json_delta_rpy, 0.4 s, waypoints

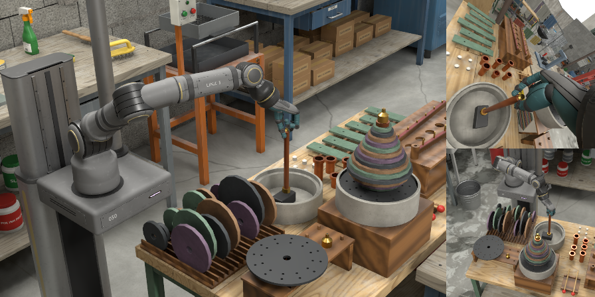R 454 374 237, 0 0 -100, 62 78 0, 0, tips 4 31 104, 22 45 104, 6 38 59. Base. Camera 1501 -949 1089, -62 63 -47, 73 68 -4

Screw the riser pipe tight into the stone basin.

{"arm": {"position": {"x": -0.2, "y": 0.5, "z": 0.1}, "thumb": {"thumb_x": 14.0, "thumb_y": 12.3, "thumb_z": -4.0}, "index": {"index_x": -4.8, "index_y": -11.5, "index_z": -4.6}, "middle": {"middle_x": 0.0, "middle_y": 0.0, "middle_z": -0.4}}, "base": {"forward": 0.1, "left": -0.1, "turn_left": 0.0}}
